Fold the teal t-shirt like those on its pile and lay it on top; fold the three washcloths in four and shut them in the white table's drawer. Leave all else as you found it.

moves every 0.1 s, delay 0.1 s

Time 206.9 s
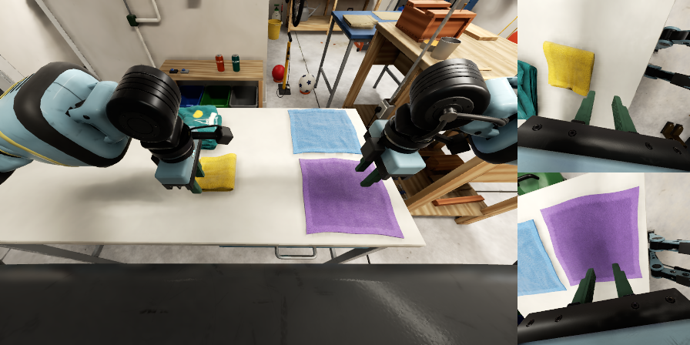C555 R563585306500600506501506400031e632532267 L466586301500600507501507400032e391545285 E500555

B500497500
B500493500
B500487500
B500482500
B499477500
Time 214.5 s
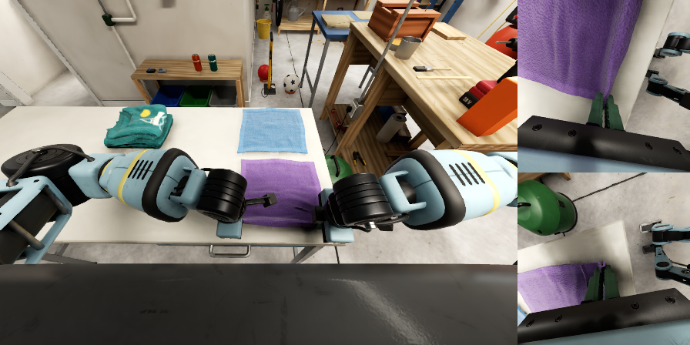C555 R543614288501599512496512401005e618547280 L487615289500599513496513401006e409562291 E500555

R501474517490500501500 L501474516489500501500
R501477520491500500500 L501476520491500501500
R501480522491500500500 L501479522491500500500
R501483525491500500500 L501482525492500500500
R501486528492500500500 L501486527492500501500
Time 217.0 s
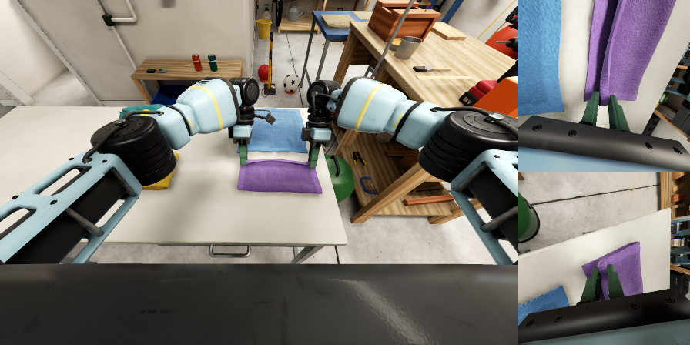C555 R544612336498589454496454411020e586549297 L489613337498589455496455411020e448553298 E500555

R500501504507500500500 L500501504506500499500
R501501506508500500500 L501501506507500499500
R501502510510500499500 L501502510510500499500
R500503514513500499500 L501502513513500499500
R500502516514500499500e509492497 L500502516514500500500
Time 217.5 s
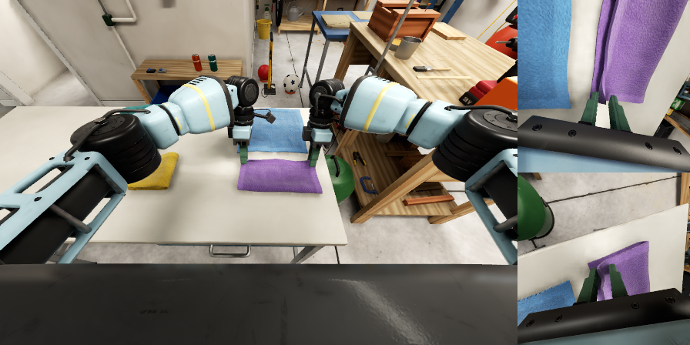C555 R545613339499595468496468405020e591548296 L489614340499595468496468405020e440553299 E500555

R501500516514500500500 L500501516514500500500
R501495512514500500500 L500496512514500499500e483492501
R501491507513500499500 L500490507513500499500
R500485504510500499500 L500484503510500500500
R500482502506500500500 L500482501506500500500
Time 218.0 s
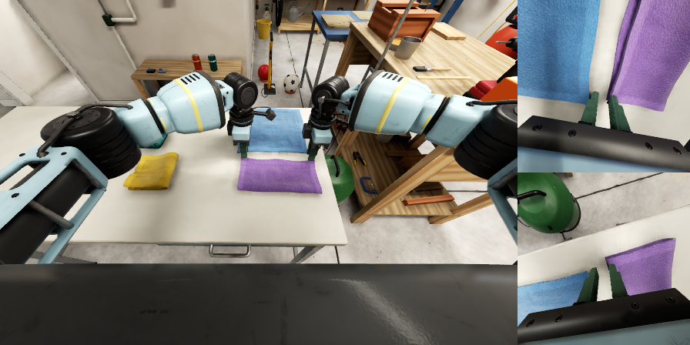C555 R545611346500600494496494400020e597543294 L489612347500600494496494400020e432550299 E500555

R500483501503500500500 L500484501503500499500
R500488500501499500500 L499488500
R495493498500497500500 L492492498
R490495497500493500503 L482492495500499500503
R484494496500489499500 L471490492501499500500
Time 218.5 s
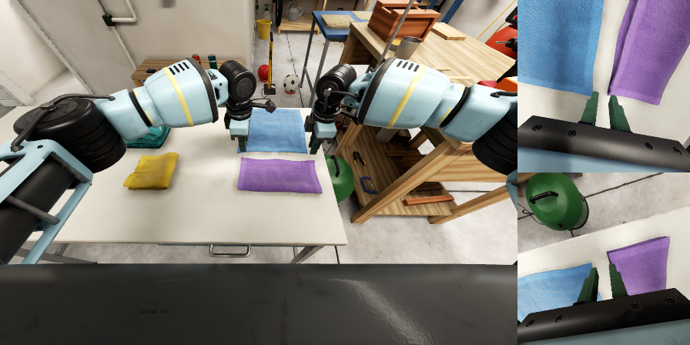C555 R544604346500600500498500400020e599540293 L488604347500600500495500400020e427546299 E500555

R480493495499486499503 L463487490501499500504
R479493494499484500500 L460487489e461491490
R479493494499484500500 L460487489500499500500
R479492494499485499500 L460486489
R478492494499485499505 L460486489500499500503
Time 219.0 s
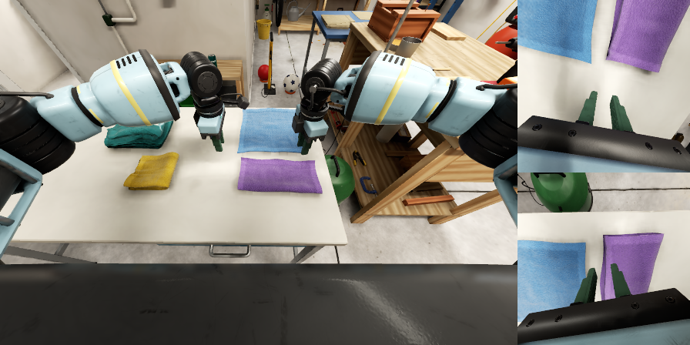C555 R534600343501600499524499403026e593538296 L469598342500600502498502400025e407543294 E500555

R478493494499484500500 L460486490
R479493494499484500500 L460486490500499500500
R480493494499485500500 L460487489e468491479
R479492494499485500505 L460487489501499501504
R479492494498485500500 L460486489
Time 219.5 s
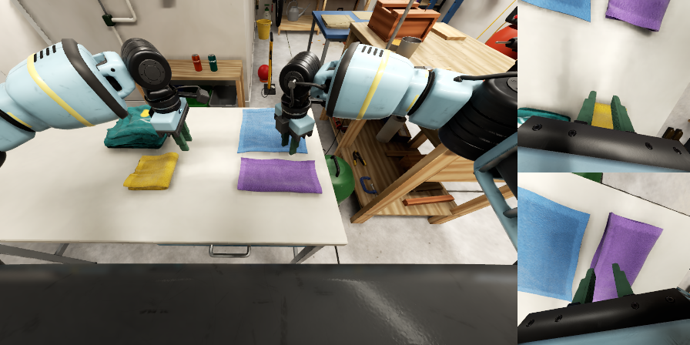C555 R522596340502600498551497414031e585536298 L446590336501600502499502400028e388539283 E500555

R479492494498485500500 L462486490500499500500
R483495495499488500500 L469490492
R489497497500491500500 L478493494
R495498499 L489496497
hold
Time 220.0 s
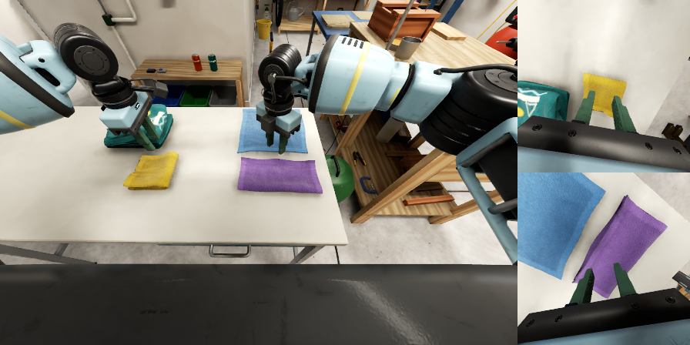C555 R513592337503600496571495429036e577535300 L428583331500600503500503400032e376537272 E500555

R500500500
hold
R499501499500499500500
R496504499500496499500
R492507498500493499500
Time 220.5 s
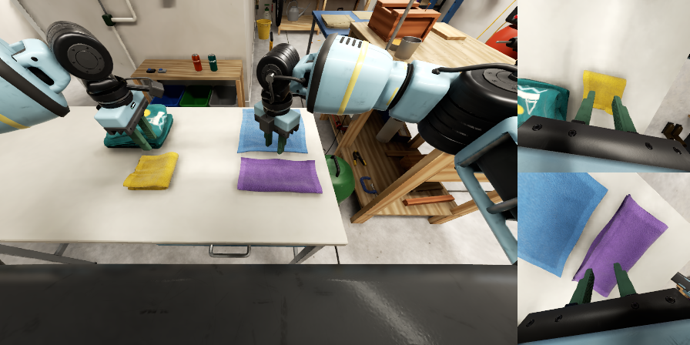C555 R512592337504600497572495431036e577535300 L427583331500600503501503400032e376537272 E500555

R487510496500489499500
R483513495499486499500
R482515495499484498500
R482515496500484498500e480503501
R481514496500484499500
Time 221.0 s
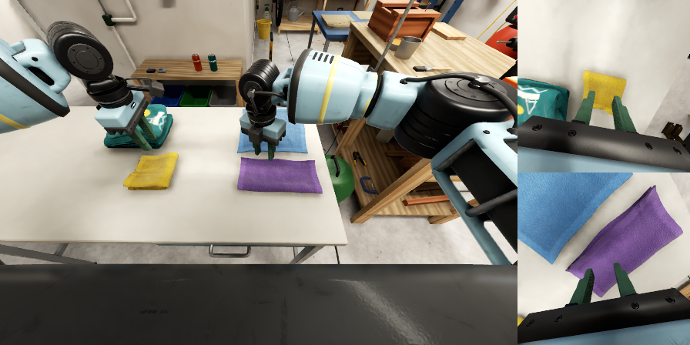C555 R504599334507600497587492451036e569538301 L427583331500600503501503400032e376537272 E500555

R481514495499484499500
R482515495499484498500
R482514495500484498500
R482514495499484498500
R482514495499485498500
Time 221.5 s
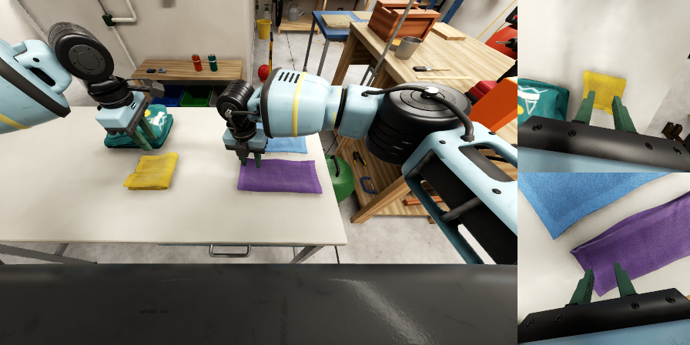C555 R494607332511599499597489479036e558541301 L427583331500600503501503400032e376537272 E500555

R485512496499487499500
R490508498499491499500
R495504499500496500500
hold
hold
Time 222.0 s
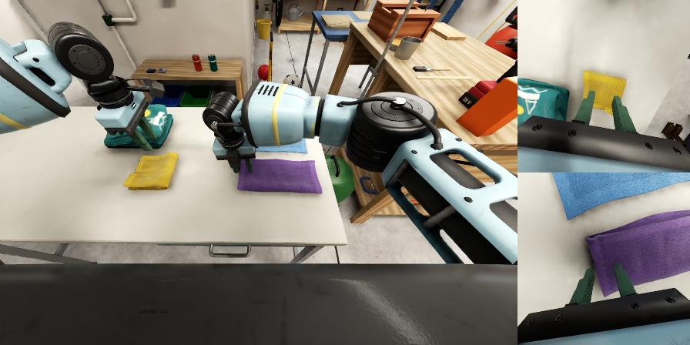C555 R488612330513599499599487497036e550544299 L427583331500600503501503400032e376537272 E500555

R500500501500500500500
hold
R500500500
R501501500
R502508500
R502514500
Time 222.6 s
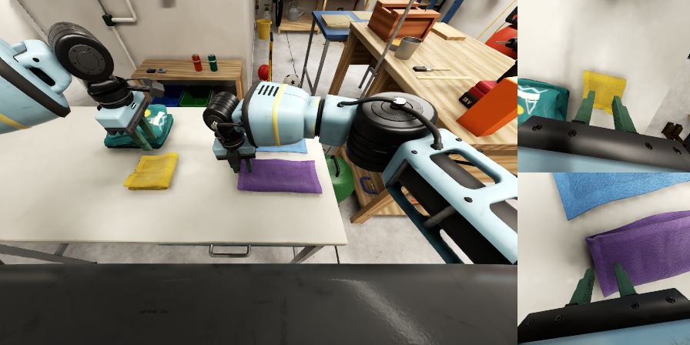C555 R488612330513599499599487497036e550544299 L427583331500600503501503400032e376537272 E500555

R501513500
R501508500
hold
hold
hold
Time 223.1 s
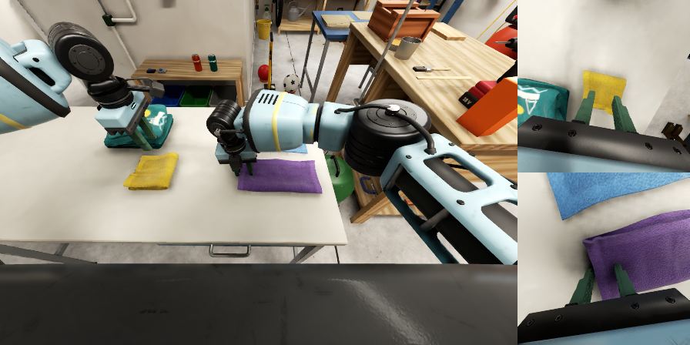C555 R488617330513599500599487497036e550547299 L427583331500600503501503400032e376537272 E500555

R501502500500500499494
R502502500500500498490
R503502500500500497500
R503501500500500497493
R503502500499500496500
R502502499499500496495
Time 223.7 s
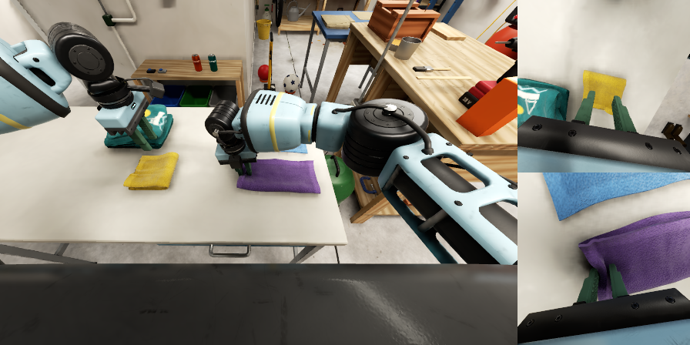C555 R489617330517599500598483496020e549546299 L427583331500600503501503400032e376537272 E500555

R503501499500500495500
R503501500500500494495
R503502500500500492500
R502502500500500491496
R502502500499500492500
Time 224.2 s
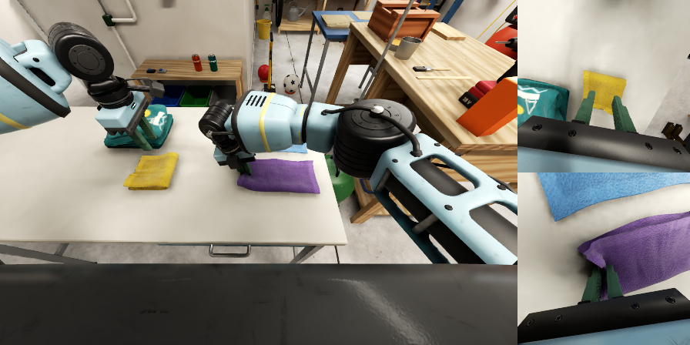C555 R491617330527596499596473497011e543546298 L427583331500600503501503400032e376537272 E500555

R502502500499500495500
R502502499500500497500 L500500500
hold
hold
hold
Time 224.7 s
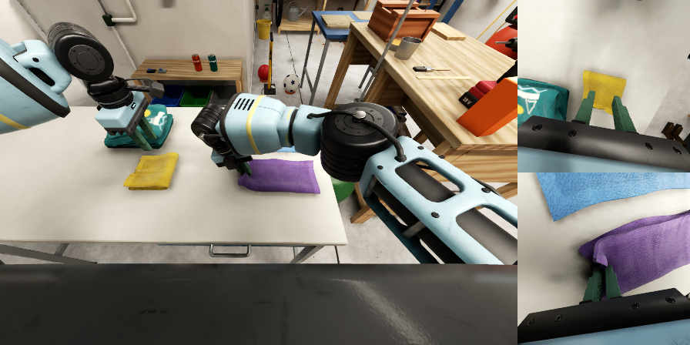C555 R491616330535594499594465497008e538547296 L427583331500600503501503400032e376537272 E500555

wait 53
R503496500500498503500
R506490500500497506500
R510482500500497510500
R513476499500498513500
R516474499499499513500
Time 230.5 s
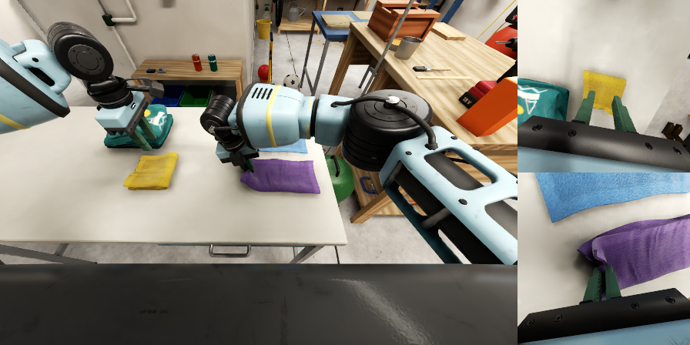C555 R494611330524597501597476500008e547543299 L427583331500600503501503400032e376537272 E500555

R519476499499500512500
R521480499500500513500
R523483499500500514500
R526486499499500513500
R527489499499500512500
